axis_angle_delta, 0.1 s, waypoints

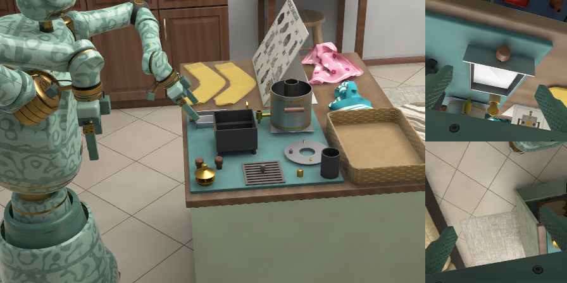R 268 -392 285, 0 0 -100, 0 100 0, 110. L 523 158 68, 57 -2 -82, 2 100 0, 110. Base. Camera 470 -1680 1024, 5 86 -51, 100 -8 -4

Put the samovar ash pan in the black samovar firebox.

right position: 0.0 0.0 0.0
left position: 0.0 0.1 -2.4; rotation: 0.40 0.72 -0.58 0.7
